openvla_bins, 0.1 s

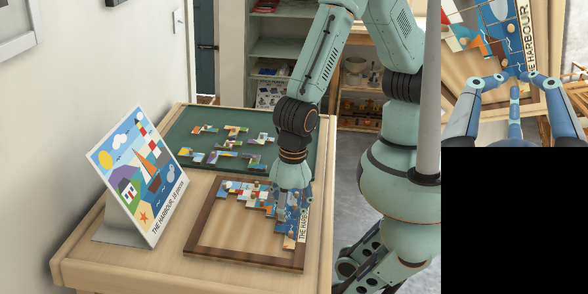R 157 155 1093, 0 88 48, 55 40 -73, 22, tips 0 -19 147, 16 10 146, -16 10 147. Base. Camera 729, -1 -88 -48

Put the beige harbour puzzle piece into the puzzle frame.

124 119 146 128 128 128 40 128 128 128 128 128 128 128 128 128 128 128 128
